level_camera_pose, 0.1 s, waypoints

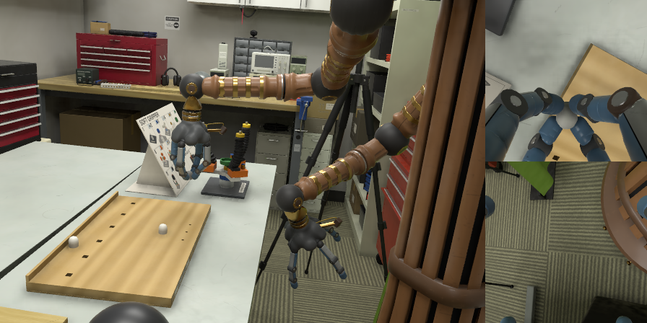R 289 691 1278, 43 85 30, -66 52 -54, 195, tips 0 -110 179, 109 0 179, 0 109 179, -109 0 179. L -142 449 1356, 0 100 0, 92 0 -38, 17, tips 0 18 178, 17 0 177, 0 -19 178, -20 0 178. Base. Camera 1311, 2 28 96, 100 -7 0
R572673570543585530434552446195t500500500i500500500m500500500r500500500 L464612589500600500592500462017t500500500i500500500m500500500r500500500 B500500500

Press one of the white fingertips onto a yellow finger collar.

R572673569543585530434552446195 L466594605499600501592501461003t500483490i474500483m500527484r527500483 B500499500
